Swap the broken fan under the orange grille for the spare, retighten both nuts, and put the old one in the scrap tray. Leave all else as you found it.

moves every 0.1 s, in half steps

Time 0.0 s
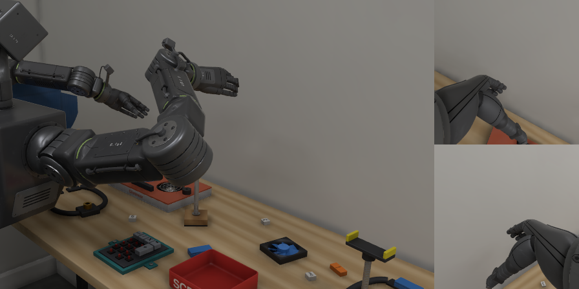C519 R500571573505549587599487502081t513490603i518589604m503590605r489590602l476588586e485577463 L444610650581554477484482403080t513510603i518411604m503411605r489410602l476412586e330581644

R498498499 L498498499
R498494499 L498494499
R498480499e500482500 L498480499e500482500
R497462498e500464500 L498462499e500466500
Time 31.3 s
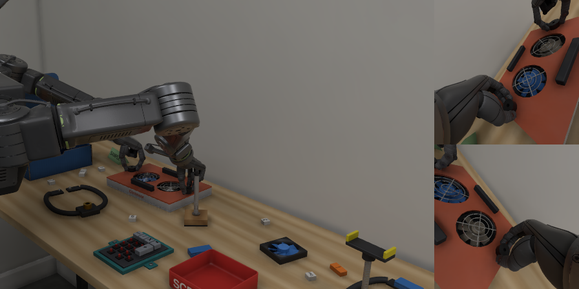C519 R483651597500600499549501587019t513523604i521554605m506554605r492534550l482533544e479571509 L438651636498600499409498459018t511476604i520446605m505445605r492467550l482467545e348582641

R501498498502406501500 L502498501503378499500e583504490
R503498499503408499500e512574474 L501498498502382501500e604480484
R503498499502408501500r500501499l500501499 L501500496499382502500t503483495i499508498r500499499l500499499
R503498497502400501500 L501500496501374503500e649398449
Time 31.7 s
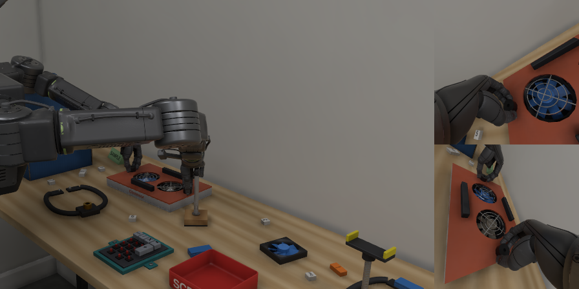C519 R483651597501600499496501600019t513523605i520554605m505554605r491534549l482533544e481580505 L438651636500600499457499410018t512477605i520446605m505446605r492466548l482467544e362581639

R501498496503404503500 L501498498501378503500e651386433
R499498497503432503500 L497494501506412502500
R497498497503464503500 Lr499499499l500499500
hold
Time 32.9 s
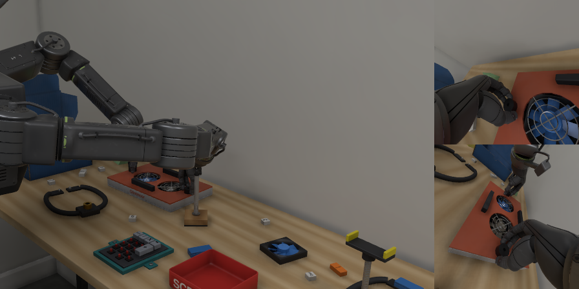C519 R484651597500600500451500587023t512520605i521556606m505556606r492534548l481534543e480589508 L438650635500600500517500401022t513478605i521443606m505443606r491465547l482465543e382563629

R501498498500556500500t500496500i500505500m500505500r500500501l501500501 L499498497500558500500t500505500i499495500m500495500r500500501l500500501
R499498497501578498500t500497500i499504500r500499503l501500503 L499498497498588499500t500503499m500495499r500499504l500502504e440494529
R496498499500590500500r500500506 L496498499498610499500i499498499r500500504l500501503e406520546
R494498498500596500500m501501500r500500505l500499505e500424513 L496498499498622499500m500499500l501502504e380546553
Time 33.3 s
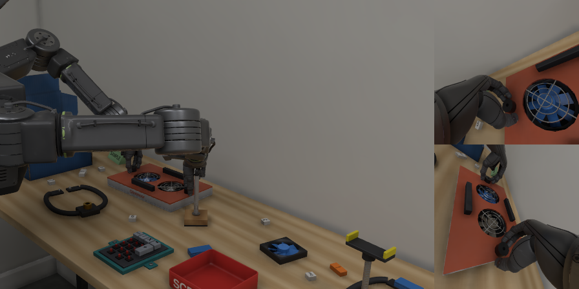C519 R484651597501600499495501600031t512517605i520561606m505560606r492533552l482533546e482581505 L439650635499600499464499407031t512482604i520439605m505438605r491465551l482466546e374562633

R494498500501598503500t500500499e494452517 L496500500500624500500m500501500r500502503l500500503e368568551
R496498500502600501500r500500502l500500503 L497498501501626498500r500501503e380568536
R500498500503604499500r500500502 L497498501501628498500m500501500r500501503l500500501e400550522
R502496501503600499500 L497498501499622497500l501500501
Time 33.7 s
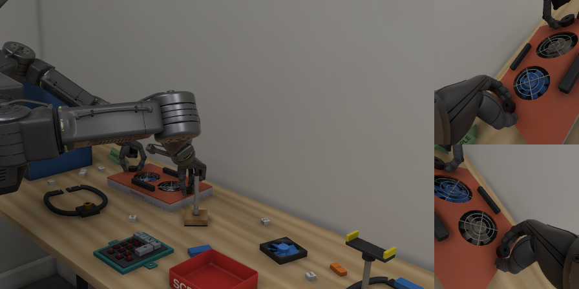C519 R484651597500600499551501586031t512517604i520561606m506561606r492534555l482533550e480575508 L438651635498600500410498456030t513482604i520440605m505439605r492467554l482467549e354572640

R501496498503590499500 L497498501499608497500t500500501r500500502e471492502
R498498499503578499500 L501496503500594496500e489492500
R499498497501572498500t500500501 L503496503500590496500l500501501e495530502
R501500498500576500500e473504554 L504496501499594497500e492568504
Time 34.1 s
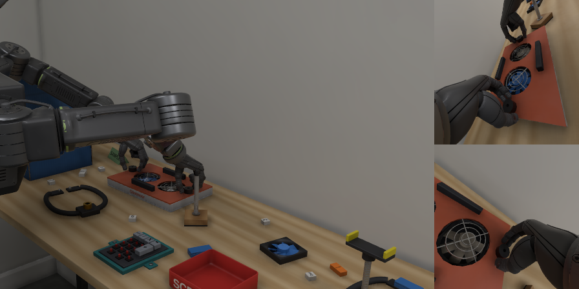C519 R484650597500600500582500558031t512517604i520561606m506561606r492534555l482533550e478577514 L438651635498600500400498505030t512482605i520440605m505439605r492467556l482467549e349572640

R499500497498580499500 L501496498499600497500
R498500499498588499500e456498573 L497496497498612499500
R499500497498598499500e441484585 L500496496499624497500
R499498497500584500500e442476576 L500496494497608497500
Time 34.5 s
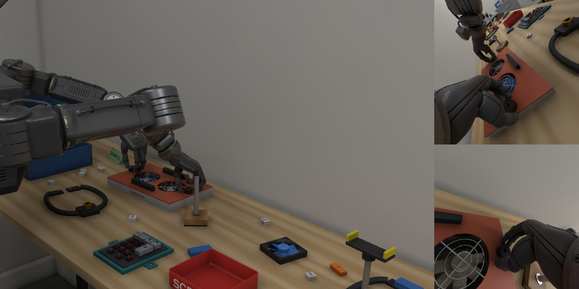C519 R484651597500600500600500504031t512517605i520561606m506561606r492534555l482533550e471576525 L438650636499600501428499570030t512482605i520440605m505439605r492467556l482468550e353584640

R499496497500552500500 L500498494497568497500
R499496497500522500500
hold
hold
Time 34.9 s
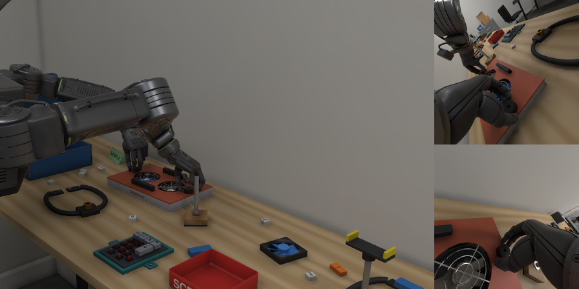C519 R484650597500600500599500488031t512517605i520561606m506561606r492534555l482533550e467574531 L438650635500600499444501583030t512482605i520440605m505439605r492467556l482468550e358587639

Rt500502500i500499500m500499500 Lt500499499i500499500
R500500496500498500500t500506500i500494500m500494500 L500498500502498501500t500494499i500504500m500505500
R498500495500496500500t500507500 L500498500502496501500t500495500
R498498493500494500500t500506500i500494500m500494500 L500498500
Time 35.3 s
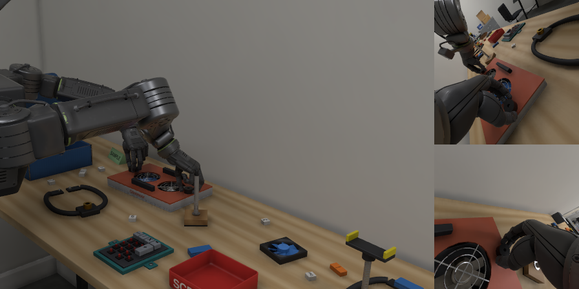C519 R484651597500600500599500489022t512522605i520556606m506556606r492534555l482533550e467574531 L438650636499600500443500582023t513478604i520443605m505443605r492467556l482468550e358587639

R498498495500494500500t500501500i500494500m500499500 L501498498500494500500t500502500i500503500m500505500
R500498496500494500500t500506498i499496499m500496498 L499498497500494500500i500503500
R499500497500490500500t501512496i499493498m499493497r500500498l500500498 L499498497501488498500i500504501m500499500
R499500497500472500500t501518494i498491496m499491496 L499498497501472498500t500499500i500499500m500501499
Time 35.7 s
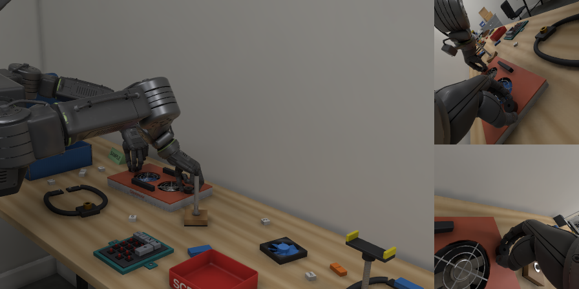C519 R484651597500600500600500494020t513523605i520555606m505555605r492534554l482533549e467573530 L438650636500600500439500579023t513480604i520445606m505444605r492467556l482468550e357587639

R499498497500452500500t501517495i499491497m499492497r500500497l501500498 L499498497500452500500t501493499i500501499m500504498r500500499l500500499
R500498496500428500500l501501498 L498500499502418501500t501487497i499504498m500507498r500500497l501500498
R500498496502410501500r500500498e545498438 L498500499502392501500t501486496i499506498m500508497
R500496496502406501500t500515495r500500498l500500498 L499498497503384499500l501499498
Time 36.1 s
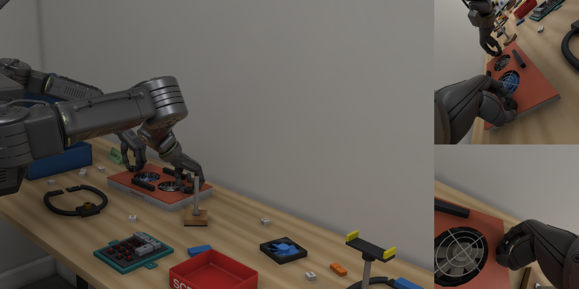C519 R484651597500600499594500535019t514524604i520555605m505554605r492534552l482534546e472571523 L438651636498600501409498541019t513476604i520444605m505445605r492467553l482467548e350583640

R499498497502410501500 L498498495499390497500t501488497i499508498m500508497r500500498l501500498e475456504
R499498497502414501500r500500498l500500498 L498498493499394497500r500500498
R499498497500408500500 L498498495498384499500i499507498r500500498l500500498
R499498497500398500500r500500498l500501498 L500498496501372498500e511544498
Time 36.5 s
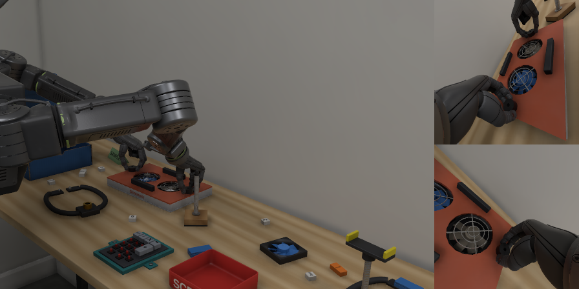C519 R483651597500600499562501578019t513524604i520555605m505554605r492534550l482534544e478571513 L438651636498600500403498478019t512476604i520445605m506445605r492467551l483467546e346578641

R500498496500398500500e517504461 L501496498503368497500r500500498l500500498
R500498496501400503500 L501496498503372497500e558534494
R499498497502406501500t499515496r500501499l500501499e515542471 L501498498503378499500t503487496r500500498l500499498e583508490
R500498500502408501500 L501498498503382499500e604480484
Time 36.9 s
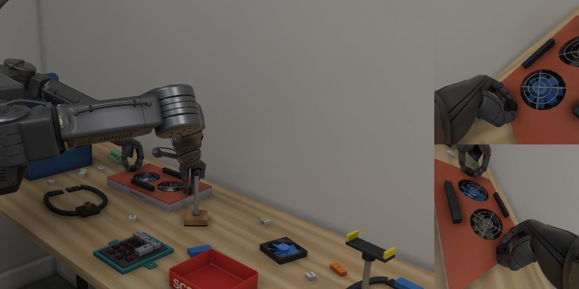C519 R483651597501600499509501600019t513523604i520555605m504555605r492534548l482535543e480572507 L438651636500600499443499418019t512477604i520446604m506446605r492467549l482467544e354584640

R501498498502408501500 L502500494502382501500
R501498498502400501500 L501500496501374503500i499505499r500499499l500499499e652392448
R501498498503404503500t500516495m501494498r499501499 L501498498501380503500e651388433
R499498497503430503500 L499494502504414501500e609416443
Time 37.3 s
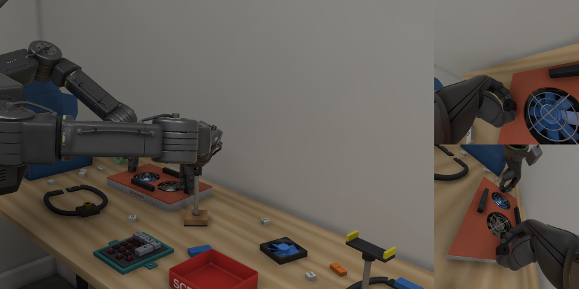C519 R484651597500600499456501590019t513523604i521555605m505554605r492535547l482535543e481586506 L438651635501600499509499400019t511476603i520445605m506445605r492466548l482465543e375570634

L499494502504454501500
Lt504487497m499509497r500499499
hold
hold
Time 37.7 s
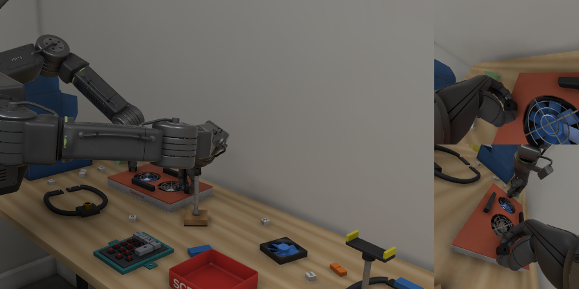C519 R484651596500600500448500585019t512523604i521555605m506555605r491535547l482535543e479589508 L439650636500600500521500402019t513477604i520445605m505446605r492465547l482465543e382566630

R498496499501502498500t500510497i499494498m500495498r500501500 L500498496499502502500t502491498i499504499m500505498e508498495
R498496499501504498500t500502500i500499500m500499500r500501500 L500498496499504502500t500498500i500501500m500501500e509490493
R498496499501506498500t500499500i500501500m500501500r500499500 L500498496499506502500t499501500i500499500m500499500e510486491
R499498497500512500500t500499500i500502500m500502500r500499500 L500498496500512500500t499502500i500499500m500499500e507484492
